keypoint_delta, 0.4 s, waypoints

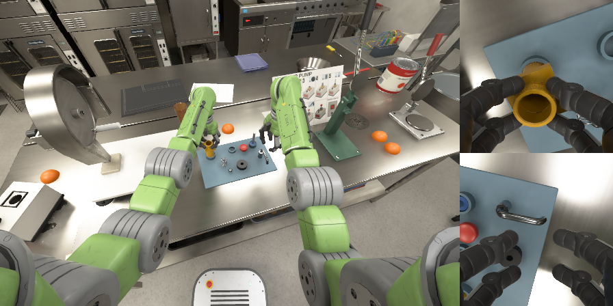R 170 582 488, 0 100 0, 51 0 -86, 30, tips 18 -23 147, 18 23 147, -18 23 147, -18 -23 147. L -97 658 551, 0 100 0, 100 0 -5, 17, tips 19 15 146, 18 -18 147, -18 -19 147, -18 17 146. Base. Head 0 53. Camera 769, 0 80 60, 100 0 0

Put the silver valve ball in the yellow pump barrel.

R495503499497500503504500496t500500501i500501500m500501500r500501500 L500497500483501501518501499t500490497i500512496m500513496r500489496 B500500500
